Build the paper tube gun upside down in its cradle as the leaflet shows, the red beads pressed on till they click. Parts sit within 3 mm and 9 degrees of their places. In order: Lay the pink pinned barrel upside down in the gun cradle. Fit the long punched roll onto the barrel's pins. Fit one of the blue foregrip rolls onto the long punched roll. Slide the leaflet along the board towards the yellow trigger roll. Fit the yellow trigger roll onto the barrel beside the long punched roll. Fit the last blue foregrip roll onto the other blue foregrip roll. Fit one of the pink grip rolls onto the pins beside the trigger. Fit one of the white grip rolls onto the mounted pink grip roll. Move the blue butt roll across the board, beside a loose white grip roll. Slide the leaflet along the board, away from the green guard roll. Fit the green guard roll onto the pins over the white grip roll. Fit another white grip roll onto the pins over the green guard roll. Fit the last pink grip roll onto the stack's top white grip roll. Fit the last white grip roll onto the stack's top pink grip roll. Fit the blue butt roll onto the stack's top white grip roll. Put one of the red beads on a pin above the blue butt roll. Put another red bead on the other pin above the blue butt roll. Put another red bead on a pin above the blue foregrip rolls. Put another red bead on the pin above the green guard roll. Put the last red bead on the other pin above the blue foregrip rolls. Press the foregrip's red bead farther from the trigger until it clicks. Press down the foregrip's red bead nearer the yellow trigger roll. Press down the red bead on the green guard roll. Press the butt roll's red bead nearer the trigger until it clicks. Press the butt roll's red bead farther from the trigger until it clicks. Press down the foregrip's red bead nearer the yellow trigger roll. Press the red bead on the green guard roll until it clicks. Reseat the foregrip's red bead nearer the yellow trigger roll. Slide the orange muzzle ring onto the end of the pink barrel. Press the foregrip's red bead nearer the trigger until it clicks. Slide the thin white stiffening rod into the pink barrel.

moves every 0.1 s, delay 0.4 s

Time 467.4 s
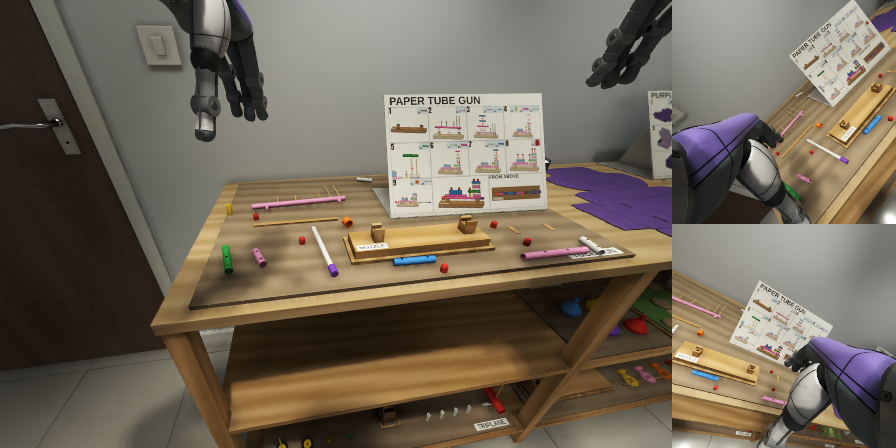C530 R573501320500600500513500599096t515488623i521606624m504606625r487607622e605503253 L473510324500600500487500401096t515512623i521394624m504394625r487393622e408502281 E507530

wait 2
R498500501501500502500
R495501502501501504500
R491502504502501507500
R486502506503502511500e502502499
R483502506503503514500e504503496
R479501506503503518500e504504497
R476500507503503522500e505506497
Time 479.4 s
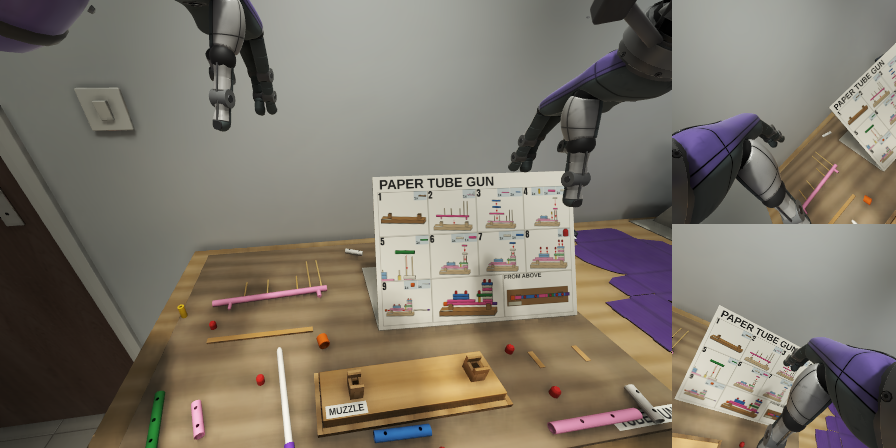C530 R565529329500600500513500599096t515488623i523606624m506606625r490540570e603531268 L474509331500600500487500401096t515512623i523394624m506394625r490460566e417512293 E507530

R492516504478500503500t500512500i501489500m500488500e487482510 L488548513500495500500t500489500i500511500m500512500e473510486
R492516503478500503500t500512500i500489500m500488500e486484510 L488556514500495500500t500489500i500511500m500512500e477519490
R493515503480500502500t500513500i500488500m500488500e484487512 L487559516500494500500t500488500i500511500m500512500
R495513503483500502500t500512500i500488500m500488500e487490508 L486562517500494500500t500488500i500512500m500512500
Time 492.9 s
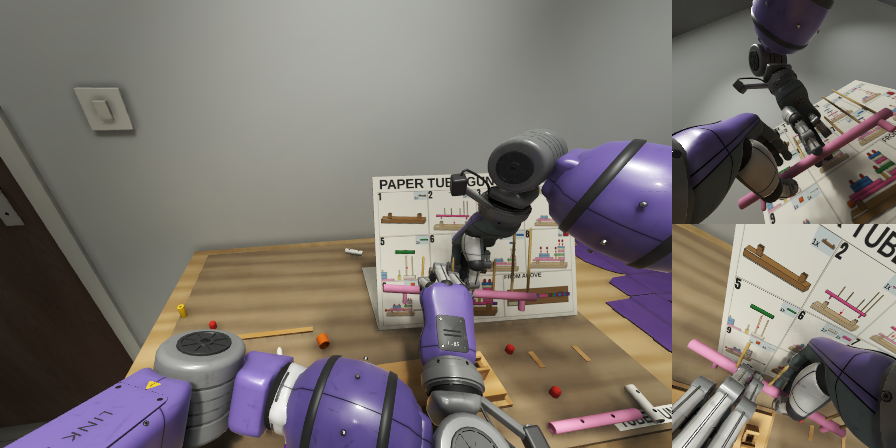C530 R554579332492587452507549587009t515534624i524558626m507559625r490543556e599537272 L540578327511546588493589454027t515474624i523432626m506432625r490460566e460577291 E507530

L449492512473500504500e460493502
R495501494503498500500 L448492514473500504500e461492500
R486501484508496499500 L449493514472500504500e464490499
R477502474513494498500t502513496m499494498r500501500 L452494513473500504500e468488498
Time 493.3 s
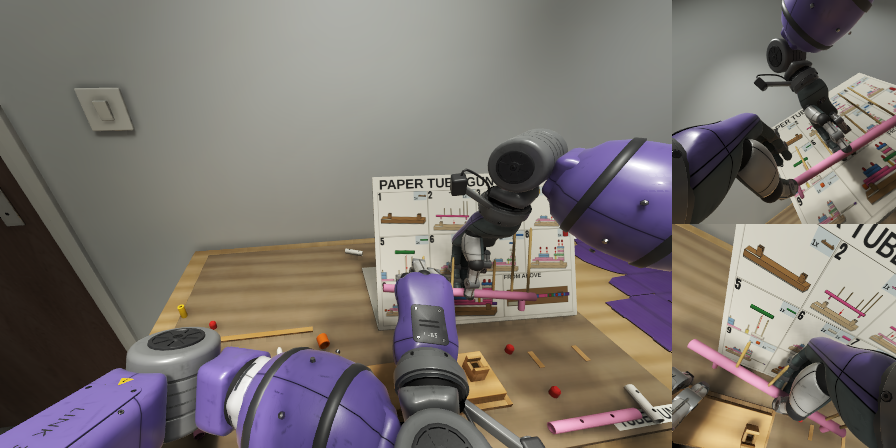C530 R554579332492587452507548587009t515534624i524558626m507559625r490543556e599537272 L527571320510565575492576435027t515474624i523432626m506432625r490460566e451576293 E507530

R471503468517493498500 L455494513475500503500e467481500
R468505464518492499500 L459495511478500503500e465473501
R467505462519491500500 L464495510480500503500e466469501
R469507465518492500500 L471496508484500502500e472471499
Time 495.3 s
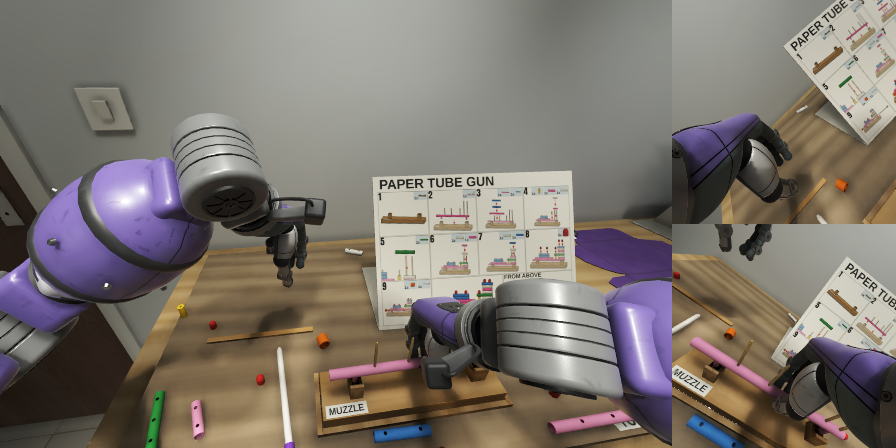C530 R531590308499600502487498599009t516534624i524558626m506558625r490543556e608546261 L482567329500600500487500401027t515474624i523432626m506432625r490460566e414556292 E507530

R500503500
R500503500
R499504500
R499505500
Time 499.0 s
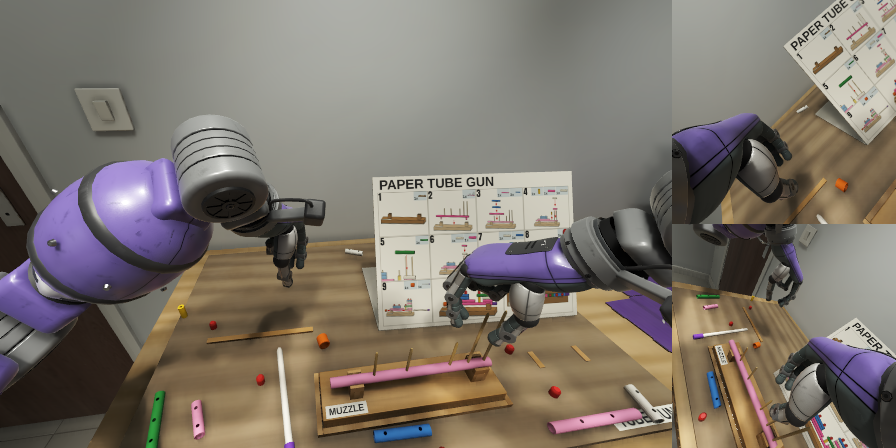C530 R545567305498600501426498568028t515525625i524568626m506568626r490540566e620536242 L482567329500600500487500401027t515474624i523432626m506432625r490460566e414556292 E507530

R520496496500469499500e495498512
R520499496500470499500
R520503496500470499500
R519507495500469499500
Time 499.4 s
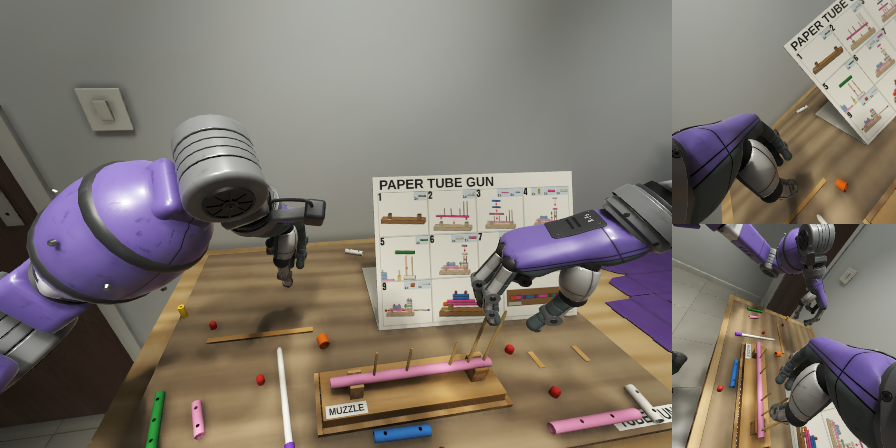C530 R553561303498600501405498531028t515525625i524568626m506568626r490540566e620536242 L482567329500600500487500401027t515474624i523432626m506432625r490460566e414556292 E507530

R519510495500470499500
R520515495500469499500
R520519496500470499500
R520521496500470499500e495504509
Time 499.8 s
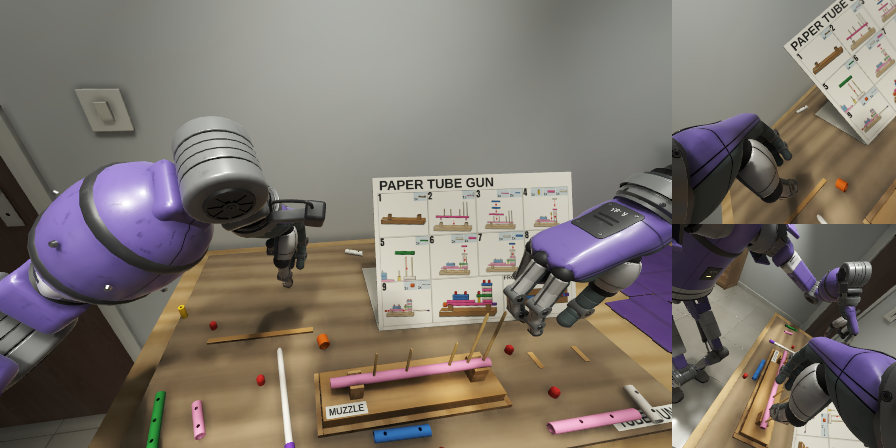C530 R561561301498600500401498488028t515525625i524568626m506568626r490540566e618536246 L482567329500600500487500401027t515474624i523432626m506432625r490460566e414556292 E507530

R519522496500470499500e496501507
R520522495500470499500e497495506
R520522495500469499500e498489504
R519523496501470500500e499484502
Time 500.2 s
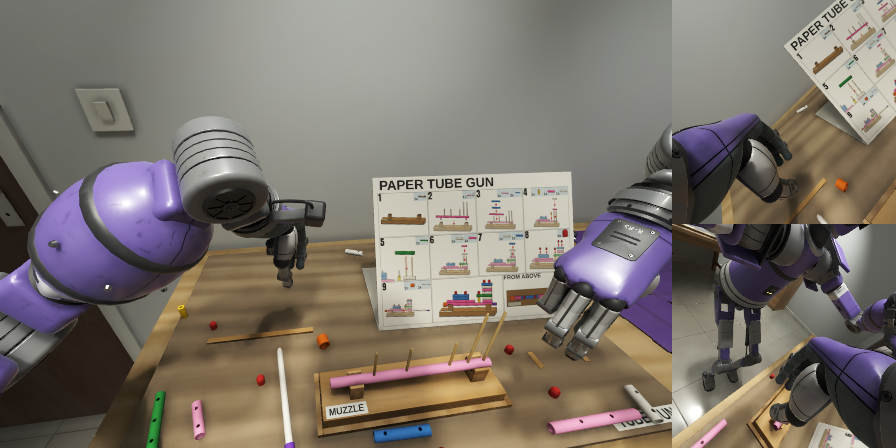C530 R570566299499600500415499447028t515525625i524568626m506568626r490540566e615539251 L482567329500600500487500401027t515474624i523432626m506432625r490460566e414556292 E507530

R518525496501470500500e498486504
R517527496500471500500e498489503
R515530496500471499500e497494505
R513532497501474500500e497495505
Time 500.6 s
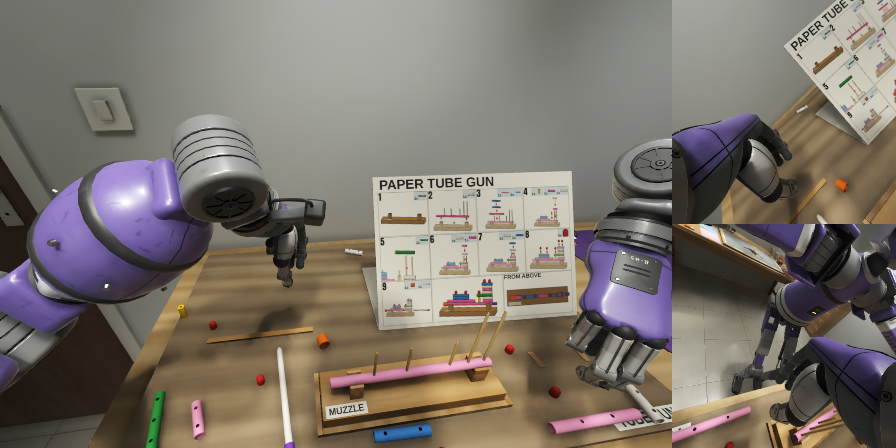C530 R578575297500600499445499417028t515525625i524568626m506568626r490540566e614537254 L482567329500600500487500401027t515474624i523432626m506432625r490460566e414556292 E507530

R508534498501478500500e497498505
R505532499501483500500e496502507
R502529500500487500500e496506506
R500519500500492500500
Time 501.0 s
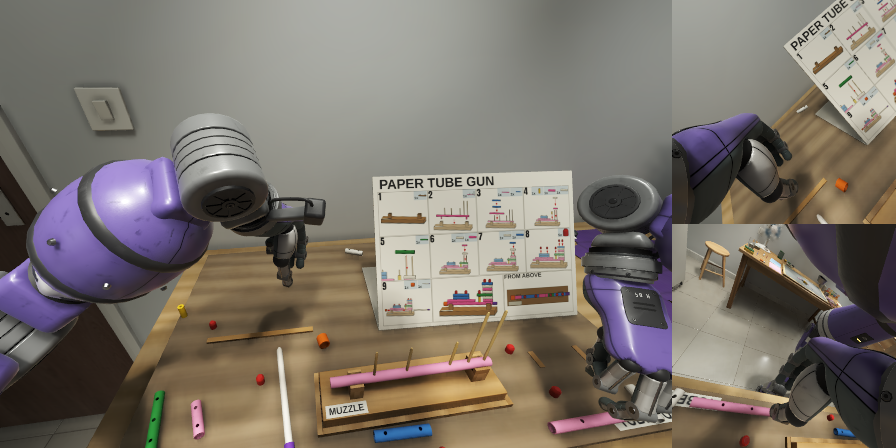C530 R585586295500600500483500401028t515525625i524568626m506568626r490540566e613532255 L482567329500600500487500401027t515474624i523432626m506432625r490460566e414556292 E507530

R500510500
hold
R500500500
hold
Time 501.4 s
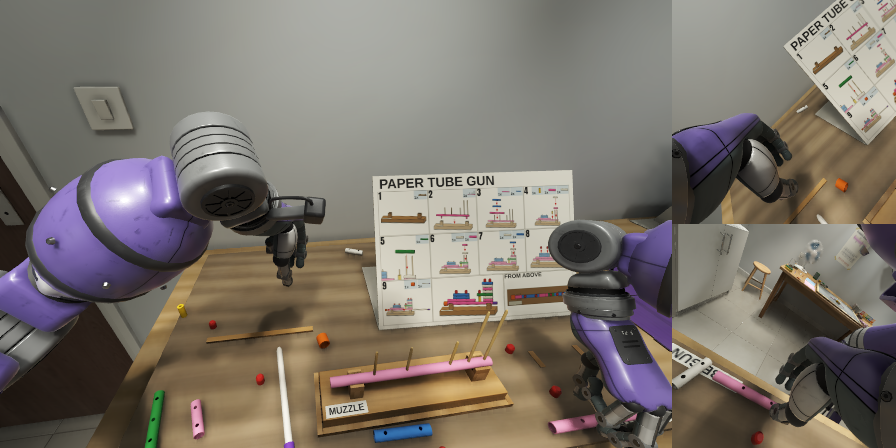C530 R587599295500600500509500400028t515525625i524568626m506568626r490540566e612533257 L482566329500600500487500401027t515474624i523432626m506432625r490460566e414556292 E507530

R500501500
R502502501
R503503502
R503504503
R502505502
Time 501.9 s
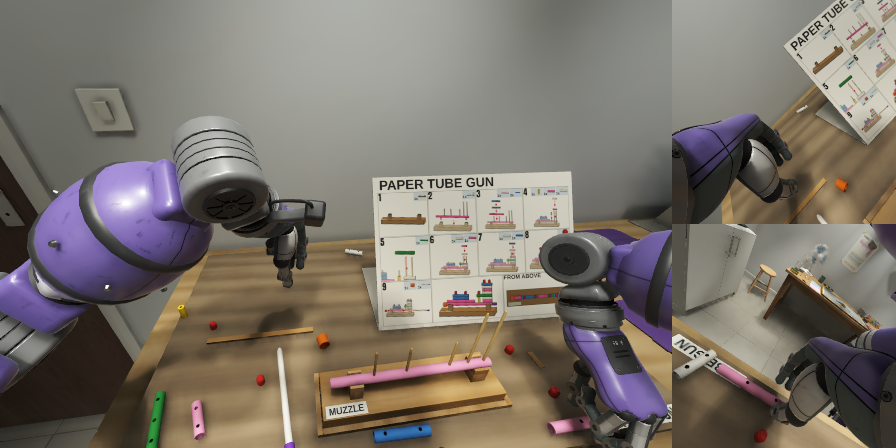C530 R587602295500600500512500401028t515525625i524568626m506568626r490540566e611534258 L482567329500600500487500401027t515474624i523432626m506432625r490460566e414556292 E507530

R501505501
R500505500
R500505500
R500506500
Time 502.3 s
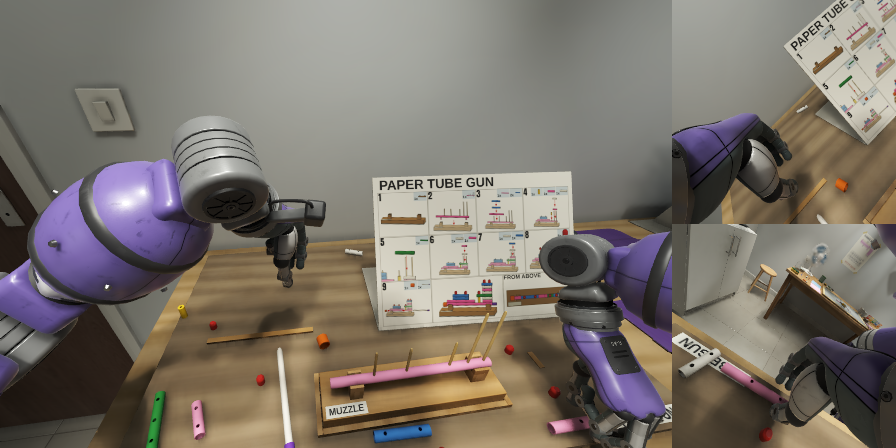C530 R588604296500600500512500401028t515525625i524568626m506568626r490540566e611535258 L482567329500600500487500401027t515474624i523432626m506432625r490460566e414556292 E507530

R500506500
R500505500
R501505500
R500500500
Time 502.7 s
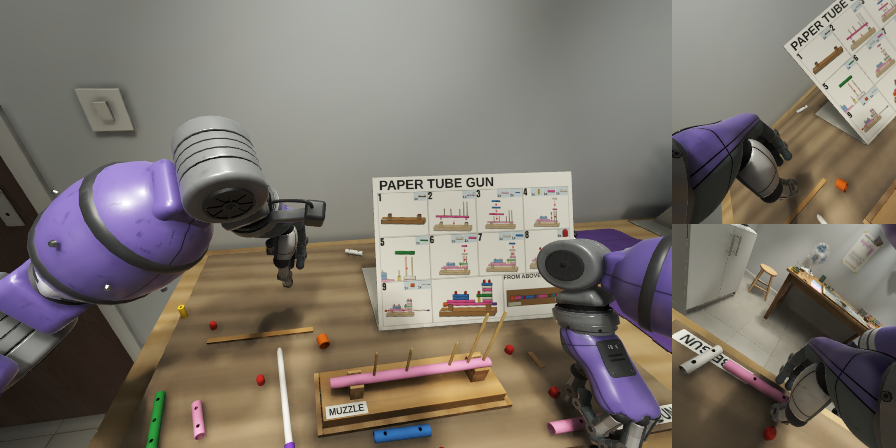C530 R589606296500600500512500401028t515525625i524568626m506568626r490540566e611536258 L482567329500600500487500401027t515474624i523432626m506432625r490460566e414556292 E507530

hold
hold
hold
hold
hold
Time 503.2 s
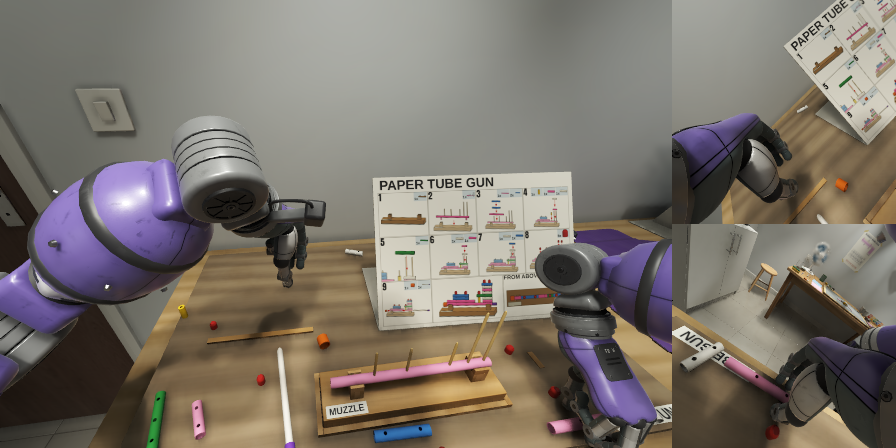C530 R589607296500600500512500401027t515525625i524568626m506568626r490540566e611537259 L482567329500600500487500401027t515474624i523432626m506432625r490460566e414556292 E507530

Rt500502500i500498500m500499500
Rt500506500i500493500m500494500
hold
Rt500506500i499493500m500494500
Rt500505500i499493500m500494500
Rt500506500i500493500m500494500
Rt500501499i500498499m500494499
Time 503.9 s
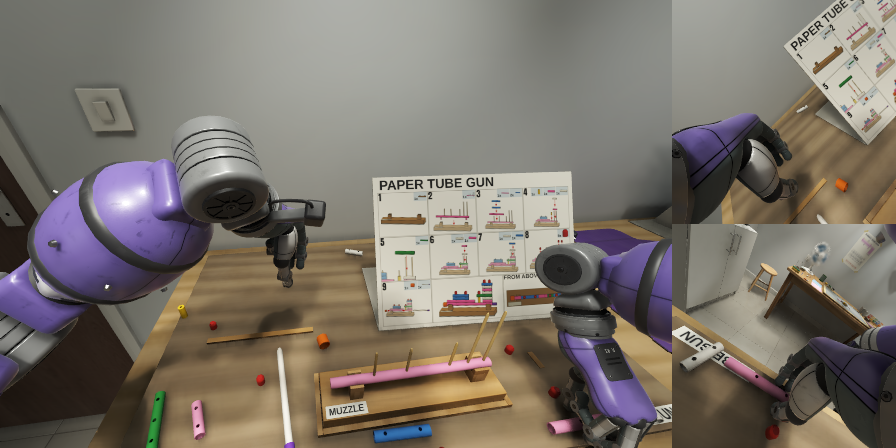C530 R589607296500600500512500401020t515529625i524564626m506564626r490540566e611537259 L482567329500600500487500401027t515474624i523432626m506432625r490460566e414556292 E507530

Rt500506498i499496498m500498498
Rt501512497i499494498m500497498r500501498
Rt502517495i499493498m500496498r500500497
Rm500494497r500500497
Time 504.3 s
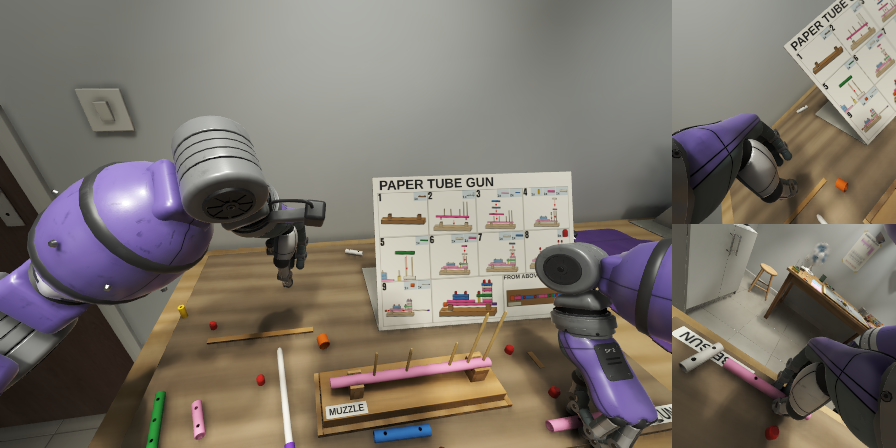C530 R589607296500600500512500401011t515532625i524558627m506558626r490540566e611537259 L482567329500600500487500401027t515474624i523432626m506432625r490460566e414556292 E507530

Rt502514495i498492497r500500497
Rr500500497
Rr500500497
hold
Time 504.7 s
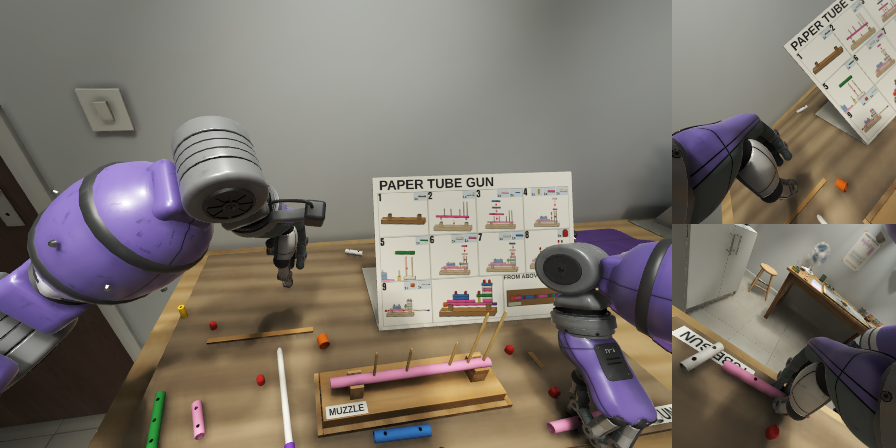C530 R589607296500600500512500401009t515534625i524557626m506558626r490540564e611537259 L482567329500600500487500401027t515474624i523432626m506432625r490460566e414556292 E507530

Rr500501497
hold
R500492500
R500478500r500501498
R496462499
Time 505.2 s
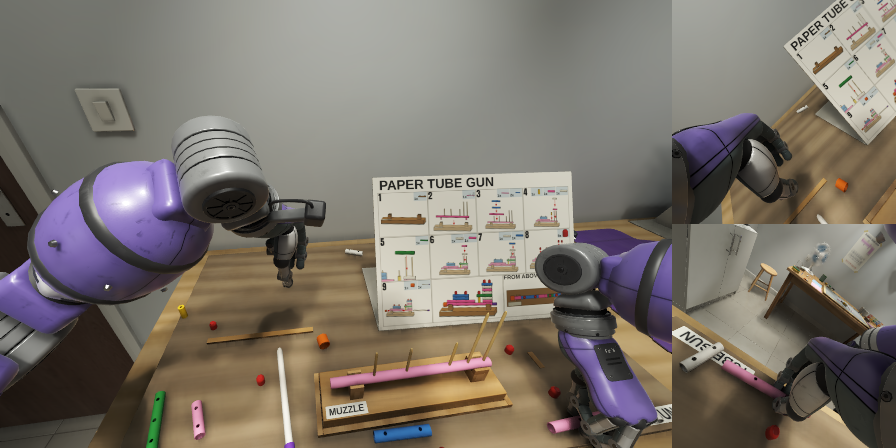C530 R589607296500600500512500401008t515534624i524556626m507558625r490540560e611537259 L482567329500600500487500401027t515474624i523432626m506432625r490460566e414556292 E507530

R490451498e501474497
R482446498500499500500e496463501 Le500500500
R474446498e491461505
R461452500e484462511
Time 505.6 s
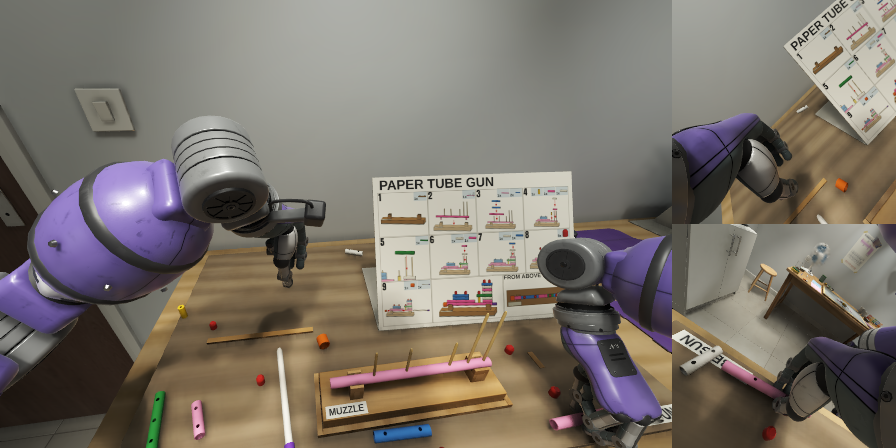C530 R589604296500600500512500401008t515534624i524556626m507558625r490542557e611535258 L482567329500600500487500401027t515474624i523432626m506432625r490460566e414556292 E507530

R450463503e477470520
R442475507e471479527
R438483510500500500500e466486531
R437488511e462490532
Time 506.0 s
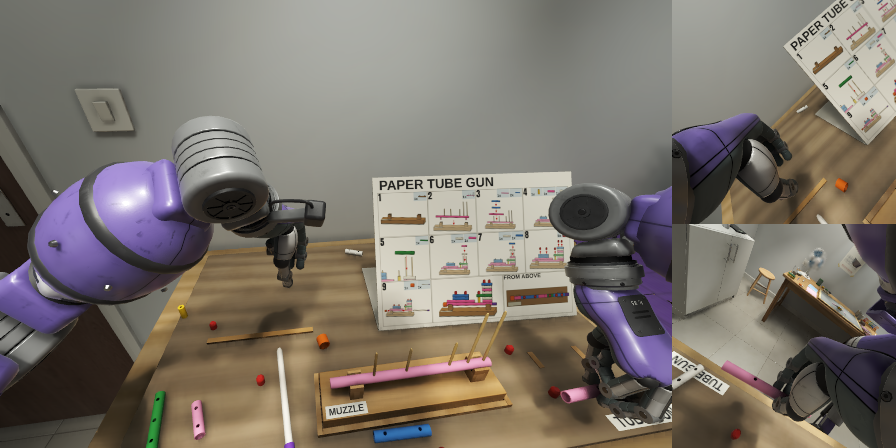C530 R582583295500600501513501401008t515534624i524556626m507558625r490542556e610523258 L482567329500600500487500401027t515474624i523432626m506432625r490460566e414556292 E507530

R437489511e459491530
R437490511e456492528
R437490511e453494526
R439494510e451497524
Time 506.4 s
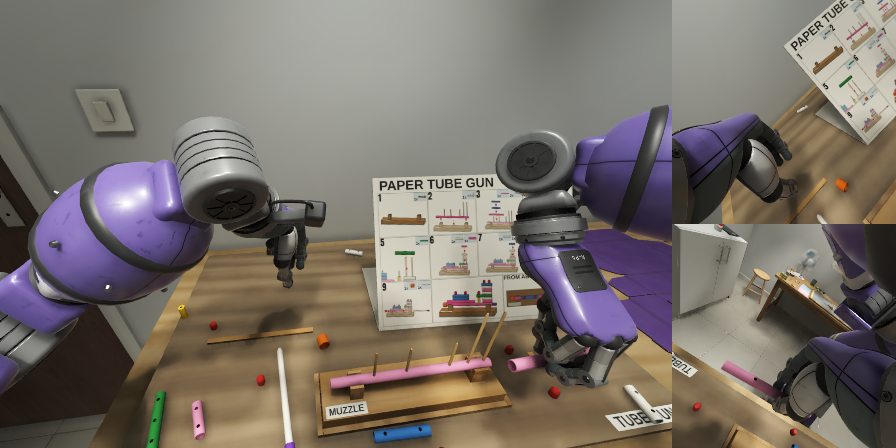C530 R560571297501600500513500401008t515534624i524556626m507558625r490542556e599513268 L482567329500600500487500401027t515474624i523432626m506432625r490460566e414556292 E507530

R441501510e451501521
R456513508e464512517
R472525505
R489531502
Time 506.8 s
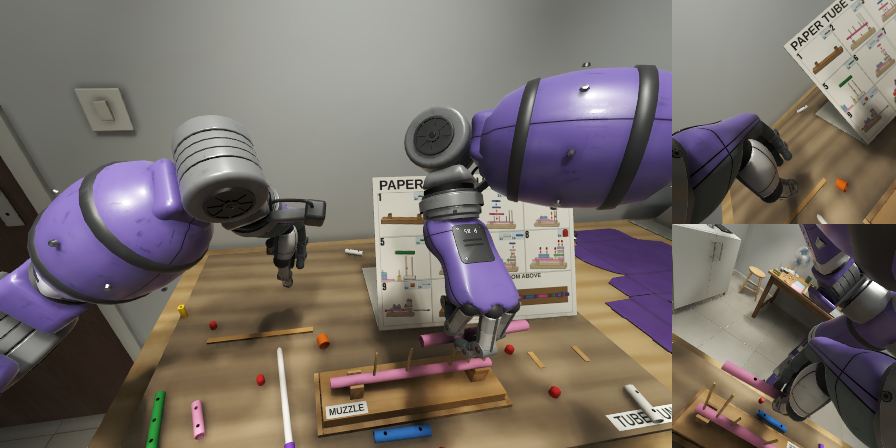C530 R534566301501600500513500401008t515534624i524556626m507558625r490542556e581509279 L482567329500600500487500401027t515474624i523432626m506432625r490460566e414556292 E507530

R496529501
R500519500
Rt503514496r499501500
R501502500
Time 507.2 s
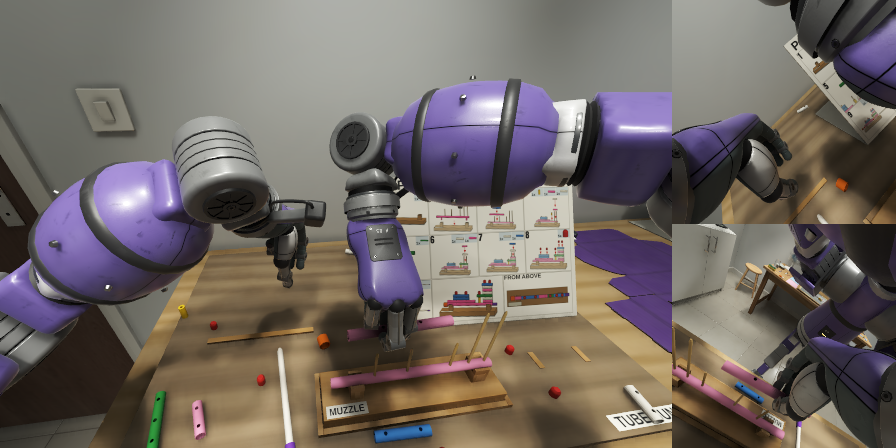C530 R515570304501600500513500401008t515534624i524556626m507558625r490542556e565513287 L482567329500600500487500401027t515474624i523432626m506432625r490460566e414556292 E507530

hold
hold
R500500500500502499500
R500500500500504498500
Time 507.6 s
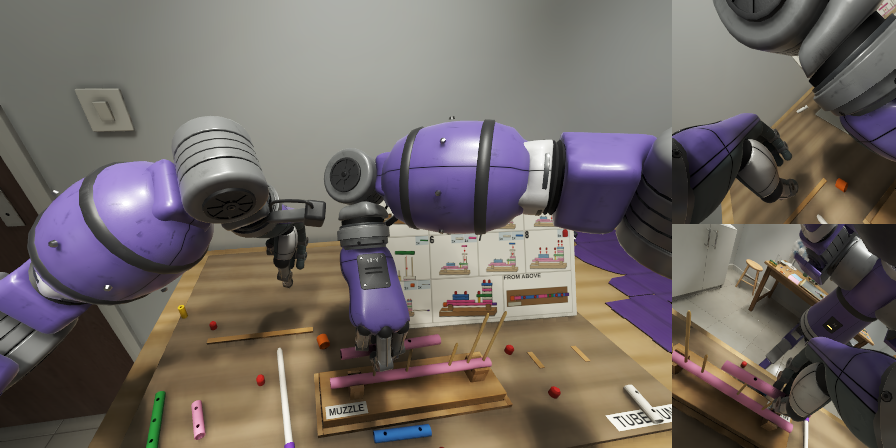C530 R514579305500600500513500401008t515534624i524556626m507558625r490542556e564518288 L482567329500600500487500401027t515474624i523432626m506432625r490460566e414556292 E507530

R500501500500504498500
R500503500
R500505500
R500505500
